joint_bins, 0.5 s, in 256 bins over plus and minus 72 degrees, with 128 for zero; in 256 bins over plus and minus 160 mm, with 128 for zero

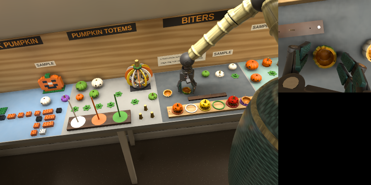R joints 116 32 29 101 -69 -43 -77, 741 -253 30, -1 0 -100, 82 57 -1, 77. Torso joints 689. Base. Camera -64 557 1054, 65 -37 -67, -58 -81 -12

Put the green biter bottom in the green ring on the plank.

126 129 129 128 126 128 129 176 129 128 128 128
